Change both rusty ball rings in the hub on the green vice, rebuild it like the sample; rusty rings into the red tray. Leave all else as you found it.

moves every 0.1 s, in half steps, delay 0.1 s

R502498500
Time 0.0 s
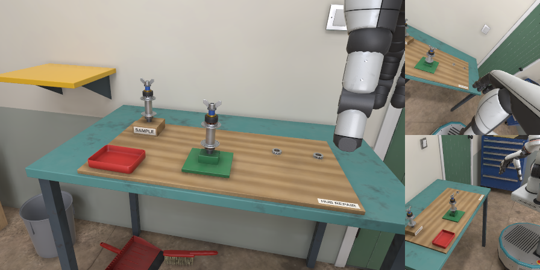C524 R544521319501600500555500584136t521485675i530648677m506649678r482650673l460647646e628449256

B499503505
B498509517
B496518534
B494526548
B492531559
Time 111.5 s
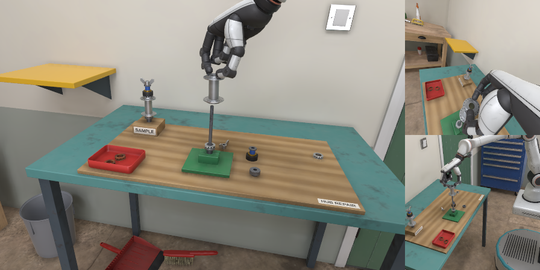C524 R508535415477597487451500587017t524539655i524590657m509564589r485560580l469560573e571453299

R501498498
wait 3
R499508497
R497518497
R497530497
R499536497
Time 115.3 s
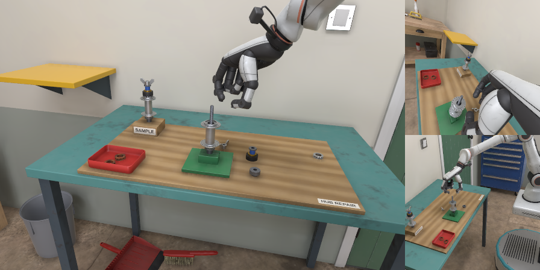C524 R523555418477597487451500587024t524534655i524598656m509562605r486557592l470556584e574455304

R602526512
R597528512
R599530513501500498500
R599528513
R599528513
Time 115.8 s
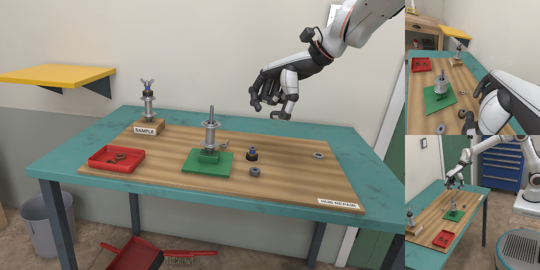C524 R547562421477596488451499587024t524534655i524598656m509562605r486557594l470555584e580457309

R597532512
R597532512
R597532512
R597536514
R593540512
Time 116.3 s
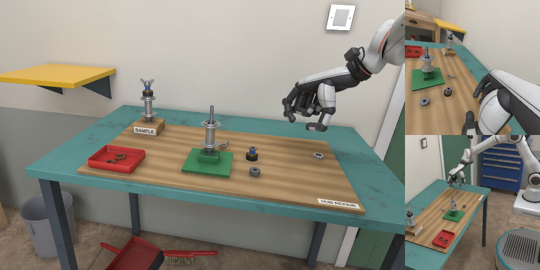C524 R576573426477596488451499587024t524534655i524598656m509562605r486557594l470555584e591464318

R589544511
R583548510
R570552509
R546546505
R523534501
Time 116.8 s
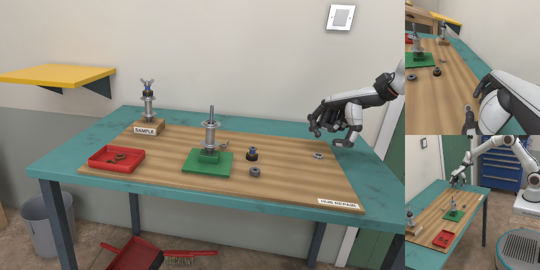C524 R596586429476596487451500587024t524534655i524598656m509562605r486557594l470555584e601473327

R506516501
hold
R499498497501500498500
hold
hold
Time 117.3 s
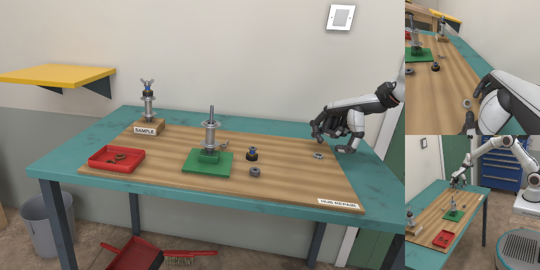C524 R597588429477597487451500587024t524534655i524598656m509562605r486557594l470555584e602474327

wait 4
R498498499
hold
hold
hold
R488512503t500502499
R477526507t500505499i500497499m500500499r500500499l501500499
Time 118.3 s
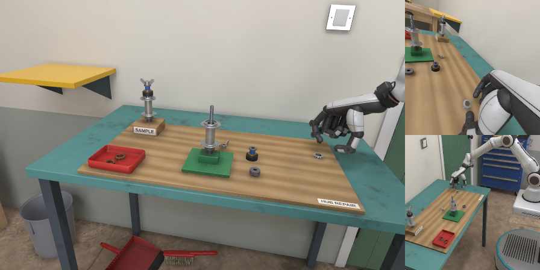C524 R597588429477597487451500587024t524534655i524598656m509562605r486557594l470555584e602474327

R477538507t500503500i500498500m500500501r499500500l501500500
R484538506t500502500i500498500m499500500
R493534501t500505498i501494498m500500497r500500497l500501498
R498522499t500499500i500499500m500500501r501500500l500500501
R501510498t500503499i500496499m500500499r500500498l500500499
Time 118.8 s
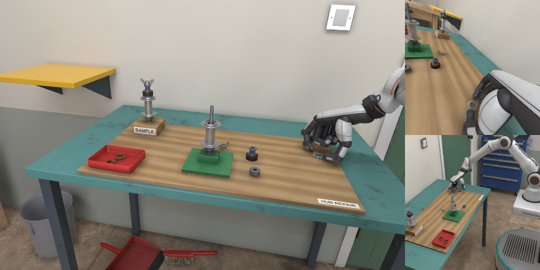C524 R592598431477597487450500587018t524539654i524595656m509562604r486557593l470556584e601478332

R501502498t500498501i500501501m500500502r500500502l500500501
Rt500499501i500499501r500500501
R499502497t500502501i500498500m500500498r500500498l501500498
Rt500504500i501495499m500500495r500500496l501501496
R499496497t500508498i501492497r500500496
R498492499t501510497i502490496m500500495r500500496l501501496
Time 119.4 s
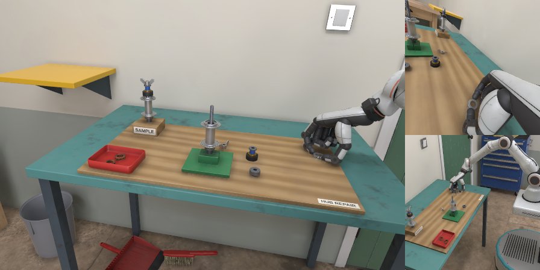C524 R592599431478597487451500587012t525542653i525590655m509561601r486557590l470556581e601478332

R497490501t501509497i501492497m500500496r500500496
R497492503t501506499i501494499m500500496r500501496l501501497
R499494502t500503499i500497500m500500496r500501496l500501497
Rm500500496r499501496l500501497
R501498498t500505499i501495499m500500496r499501496l500501497
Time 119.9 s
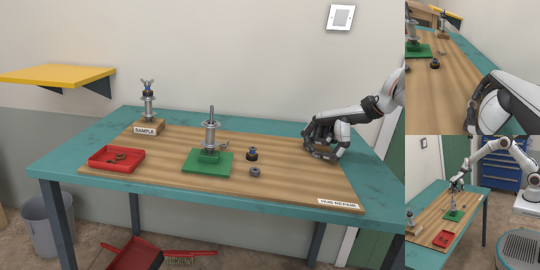C524 R592597432477597487451500587010t525544654i525589656m509562594r486558584l470558576e601478332

Rt500505499m500501497l500501497
Rm500501497r500502498l500501498
hold
Rt501506498i501495498m500502499r500502499
hold
R499496497
R499482497
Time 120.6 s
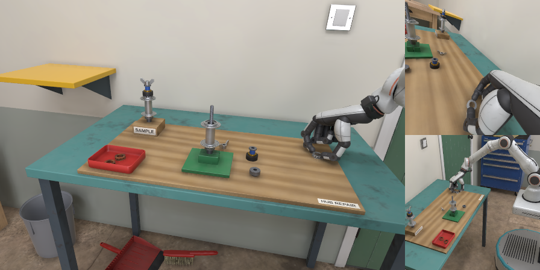C524 R592597432477597487451500587011t525544655i525588656m509564589r486560580l469560572e601478332

R495462498
R478442495
R456432490
R437430485i500494497r499501499
R425434482t501508497i501493497
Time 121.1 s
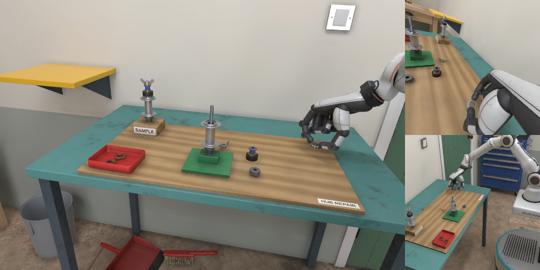C524 R587586431477597488451499587011t525544655i526588656m509564589r486561580l469560572e597472327

R418440484t501509496i501492497
R416444483t501511495i502491496
R414446482t501512495i501490495
R412448481t502513495i502488495
R410448481
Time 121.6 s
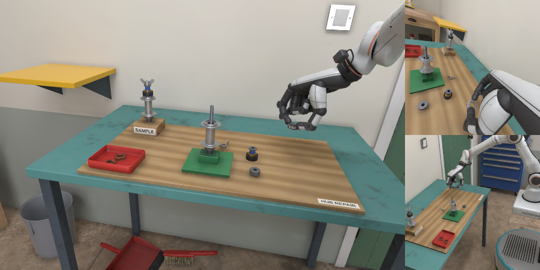C524 R562569426478597488451500587011t525544655i525588656m509564589r485561579l469560572e585461315

R410450481
R410450481t501513494
R411454479
R410454481499500502500
R410454481
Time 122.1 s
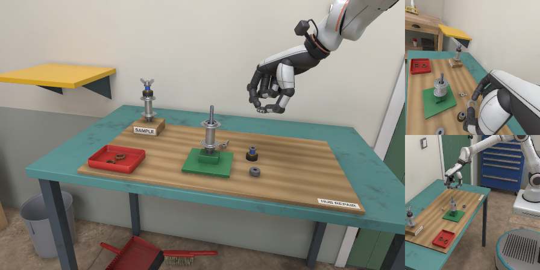C524 R540557421478597488451500587011t525544655i525588657m509564589r485561579l469560572e578457307

R406456481
R410464481
R415476480
R425488482
R448504488
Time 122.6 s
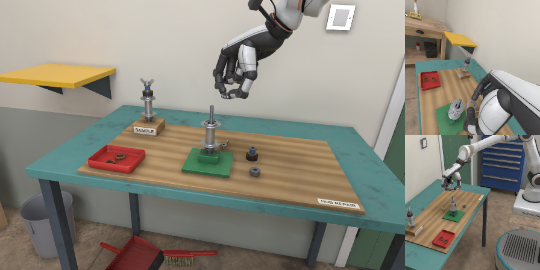C524 R515548417478597487451501587011t525544655i525588657m509564589r485561579l469560572e572455302

R473516492
R493514495
Rt501509496i501492496m500500499
Rt501506497i501495497
hold
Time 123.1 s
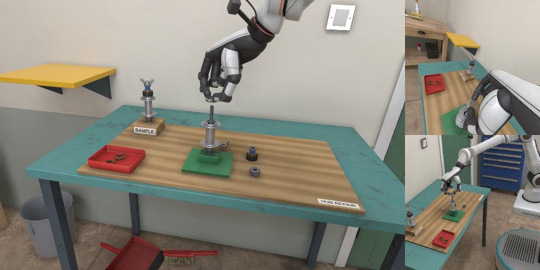C524 R507550415478597487451500587011t525544655i525588657m509564589r485561579l469560572e569455303

Ri501495498
hold
hold
hold
hold
hold
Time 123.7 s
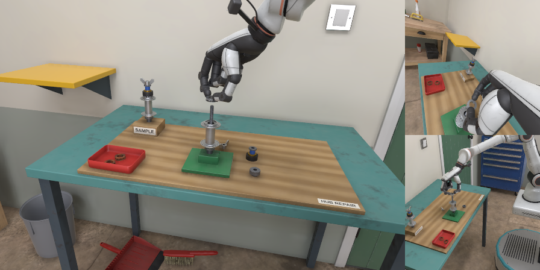C524 R507550415478597487451500587011t525545655i525588657m509564588r485561579l469560572e570455303

R503498497
hold
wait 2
R503508497
R506518496
R506522496499500502500
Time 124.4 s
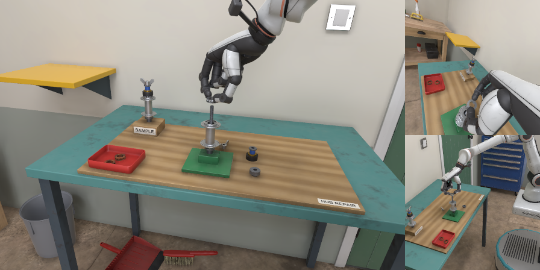C524 R508553415478597487451500587011t525545655i525588657m509564588r485561579l469560572e570455303

R503520497498500504500
R503524499496500509500
R503530499494500515500
R504534502491500516500i501494497
R502532501491500516500t500508497i501493497m500500501
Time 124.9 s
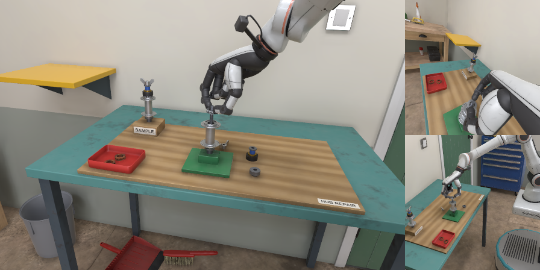C524 R508559415470594483451500587011t525545655i525588657m509564588r485561579l469560572e570457307

R503526499495500511500t500509496i501491496
R502520496t501510496
R502512496t501511495i502489495
Rt501510496i502490496
R504498500t501506498i501494498m500500499
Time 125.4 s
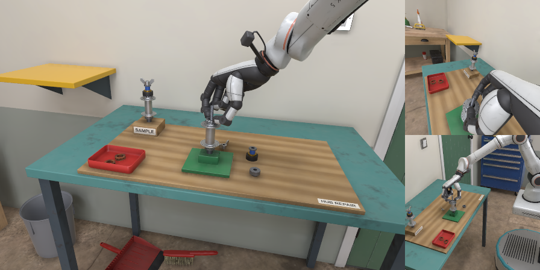C524 R508565415465591480450500587011t525545655i525588657m509564589r485561579l469560572e570460312

R506498501
hold
hold
hold
Rt500503499i500497499
R503498497t499500500i500499500
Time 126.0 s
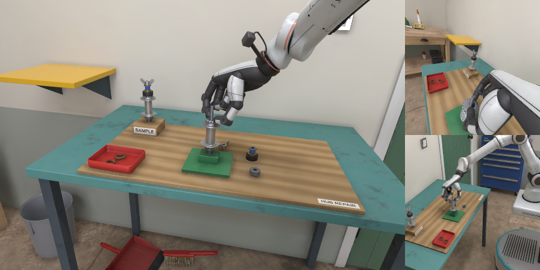C524 R508566415465591480451500587011t525544655i525588657m509564588r485561579l469560572e570460312

Rt500499500i500501500
R503496499t500498500i500502500
R503488499t501497500i500503500
R502476496t500495500i499506500m500498506r500497504l501497503
R502456496m500497510r501496505l500498504
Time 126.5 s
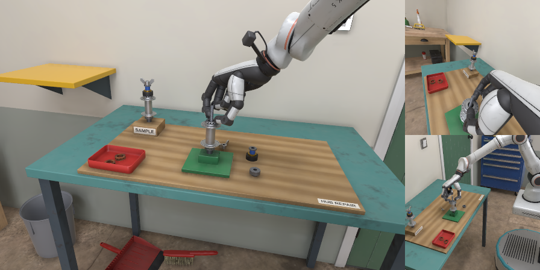C524 R508565415465591480451500587014t525542655i525590657m509564588r485561579l469560572e570459312

R501442498m500498512r500500507l501497508
R501446498m500500509r500499505l500499505
R501456498m500501506l501500503
R502476496r500500503l501500502
Ri500499500m500500502r500501504l501500502
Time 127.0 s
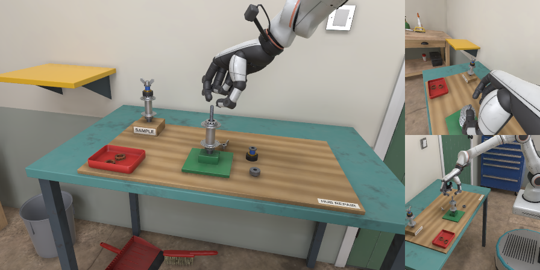C524 R508553415465591480451500587019t524538655i524595657m509562603r486557588l469556580e571457307

Rr500500503l500500502
Rr500500503l500500503
hold
Rt500497505i500506507m499500506
Rt500483517i501522519m498507532
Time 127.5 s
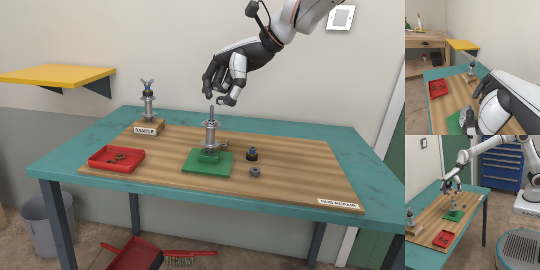C524 R508552415465591480451500587020t524537656i524596659m509562607r486558593l469556584e571457307

Rt500465521i504540520m497539561r500499501
Rt498459514i506542510m499575561
Rt497465503i506524502m501569535l501499500
Ri506510498m503547508
Ri504504499m502520500
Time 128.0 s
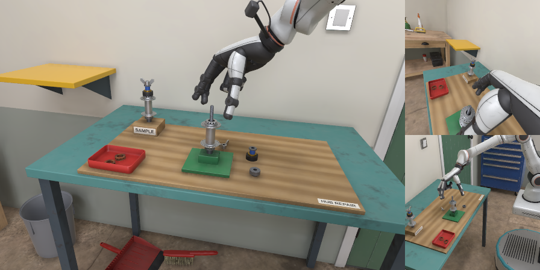C524 R508552415465591480451500587135t522486676i531644678m508640678r486557594l470555585e571457307

hold
hold
hold
R506480496t500507502i500497501m500497500
R509466493501498498500t500513501i500491501m500492500
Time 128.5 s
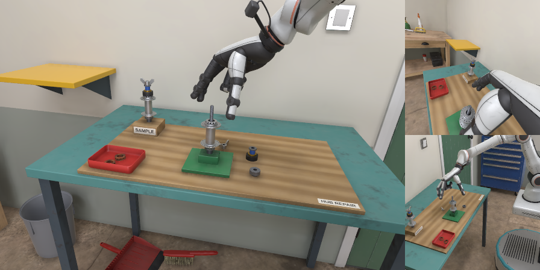C524 R508552415465591480451500587136t522485675i533649677m509649678r486557594l470555585e571457307

R523460486506496492500t500515501i500488501m500488500
R542474479508492486500t500511500i500489500m500488500
R559492469511488481500t500510500i500490500m500488500
R571516463515486476500t500512500i500490500m500488500
R574528460517484475500t500512500i500490500m500488500
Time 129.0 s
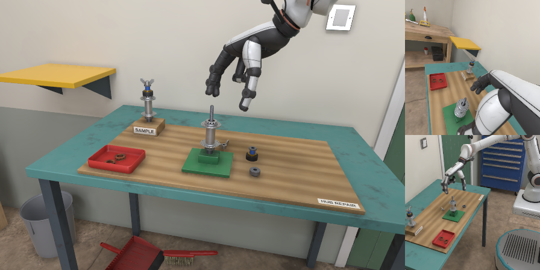C524 R521547410479597487444499583100t522508677i533629678m509629678r486557594l470555585e574452297

R574536460517484475500t500511500i500490500m500488500
R567554466514486478500t500509500i500490500m500488500
R552572470511490481500t500509500i500490500m500488500
R537584481508494486500t500509500i500489500m500488500
R523590486506496492500t500509500i500488500m500488500
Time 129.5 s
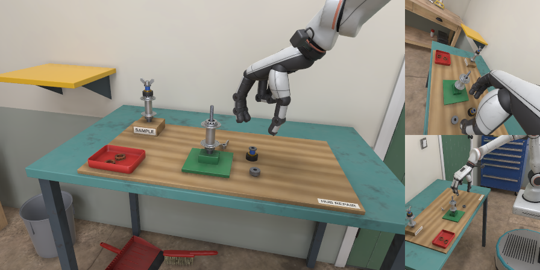C524 R537561402497600498435500576069t522522677i533614678m509611678r486557594l470555585e576450290

R515590491502496495500t500509500i500488500m500494500
R509582495t500508500i500494500m500495500
R503560497t500503500i500495500m500496500
R503540499i500497499m500498499
R501518498t500506499i500494499m500496499r500500498l500501498
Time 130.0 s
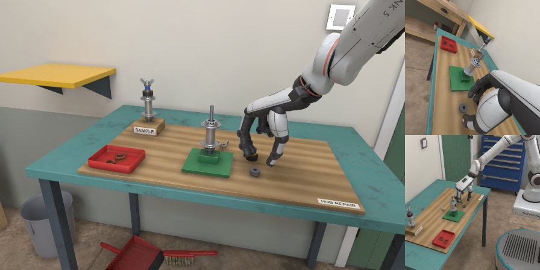C524 R540582401500600499433501575046t522533677i533600678m509600678r486557594l470555585e576453299

Rt500501500i501500500m500499500r499500500l500501500
Rm500500501r500500501l500500501
Ri500502500r500500501
hold
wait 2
R498508499t500506500i500496501m500494500
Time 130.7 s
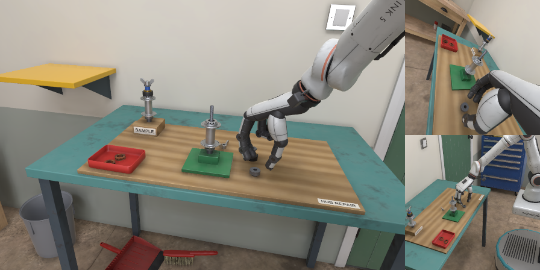C524 R540584401500600500434500575044t522534677i534599678m509599678r486557594l469555585e576454301

R496520500502500501500i500496501
R492530499t500506500i500495500m500494500
R492532499t500505500i500493500m500494500
R495526498t500505500i500493500m500494500
R501518498t499505500i500493500m500494500
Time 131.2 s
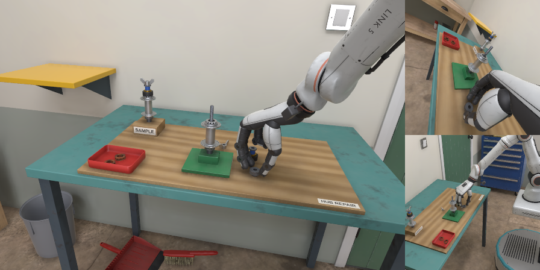C524 R538591401500600500434500575027t522542677i534591679m509590678r486557594l469555585e575455304

R503508499t499505499i500493499m500494499
Rt500500499i500493499m500500499
Rt500502499i500499499m500498499
Rt500507499i499498499m500496499r500500499l501500499
Rt501512498i499496499m500494499r500500496l501501496
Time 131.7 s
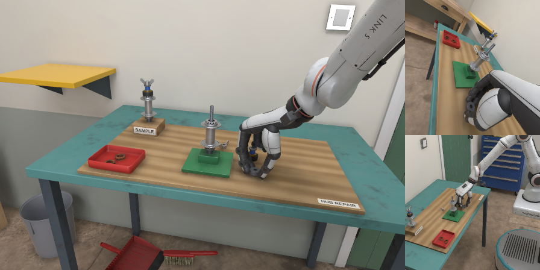C524 R538592401500600500434500575020t522544677i534585678m509586678r486557594l470555585e574456306

R501500498t501515496i499494498m500493497
Rt501514496r500500496l501501496
Ri499494498m500493497r500500496l501501496
Rr500500496
Rr500501496l500501497
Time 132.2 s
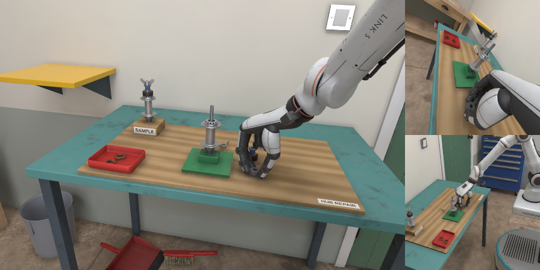C524 R538592401500600500433500575018t522545677i534584678m509586678r486557588l470557579e574456306

R501496498r500501496l500501497
R501482498
R500462500r500501496l500501497
R498434499
R496414500500502500500
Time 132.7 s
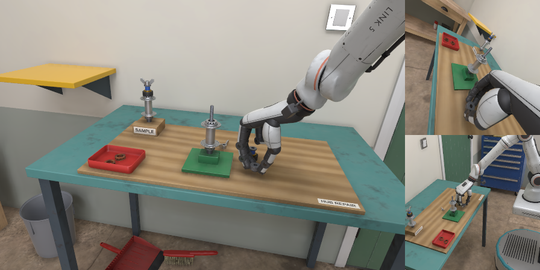C524 R538585402500600500434500575018t522545677i534584678m509586678r486558581l469559574e575454301

R486402503500504500500r499502498l500501499
R477398507498504499500
R463400514498506499500
R453408519500510500500
R441416525500512500500
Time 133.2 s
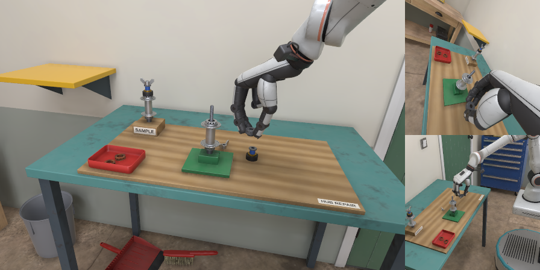C524 R530559405500600500438500579018t522545677i534584678m509586678r486560580l469560573e574451290

R434422526500512500500
R432430527500514500500
R433436528499514502500
R444458524501512503500
R455486518502510501500
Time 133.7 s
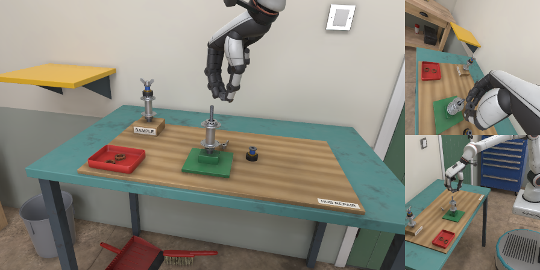C524 R512542413500600500448501586018t522545677i534584678m509586678r486560580l469560573e570452294

R471510511
R489524504
R500518500
hold
hold
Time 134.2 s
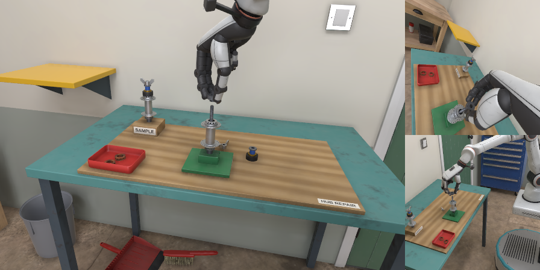C524 R508546415500600500450500587018t522545677i534584678m509586678r486560580l469560573e567453296

hold
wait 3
R499506497
R499514497
R502516496
R502512496
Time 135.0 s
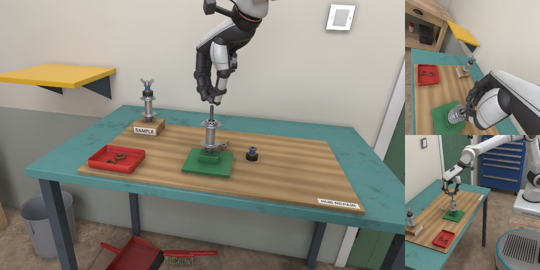C524 R507547415500600500450500587018t522545677i534584678m509586678r486560580l469560573e567453297

hold
hold
hold
R501514498
R501528498
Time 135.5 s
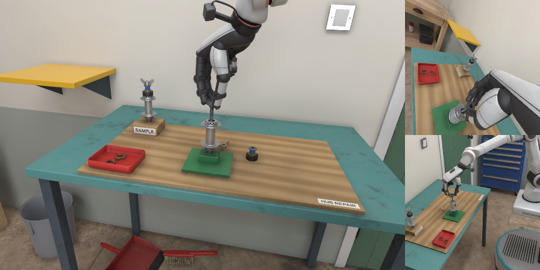C524 R507549415500600500450500587018t522545676i534584678m509586678r486560580l469560573e567453297

R501536498
R501534498
R502528496
R502518496
R502508496
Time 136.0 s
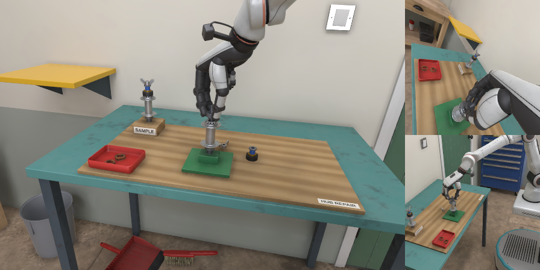C524 R507558415500600500450500587018t522545676i534584678m509586678r486560580l469560573e566454300

R501502498
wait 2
Rt501507498i499497499m500496498
Rt501500500i500501500m500499500
Rt500499500m500501500
R502496496t500499500i500502500m500502500
Rt500498500i500502500m500503500
R498498499t500498500i500503500m500503500
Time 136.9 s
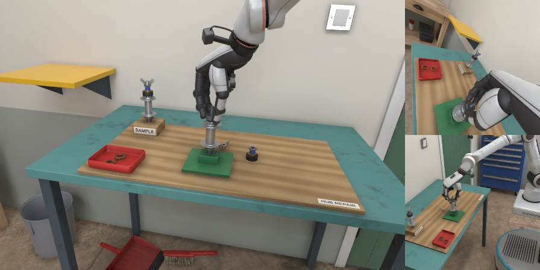C524 R507559414500600500450500587023t521543677i534586678m509589678r486560580l469560573e566455300

R485496504t500495500i500508500m500507500r500500504l501497503
R469494511r500498505l500498504
R467494516m500503500r501496506l501497507
R474496515500502500500r500498508l501499504
R480496487t499504499
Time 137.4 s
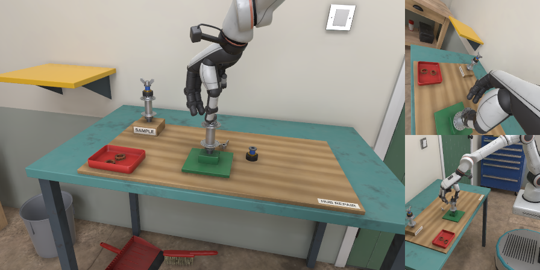C524 R501559417500600500450500587040t522534677i534594678m509595678r486557586l469557579e563456303

R486498457t499506499r500501505l500500502
R515496437t500503500r500500503l500500502
R538498438t500501500r500500503l500500502
R534498478t500499500l500500502
R516500522l501500502
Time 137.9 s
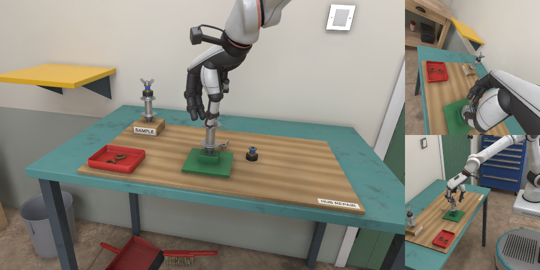C524 R503558406500600501451499587034t521539677i534594678m509596679r486557593l469556582e566453295

R526500535m499499499
R544500528l501499501
R551498524m499496498l500499501
R549498523m499493498
R548500506500500500500m500496499
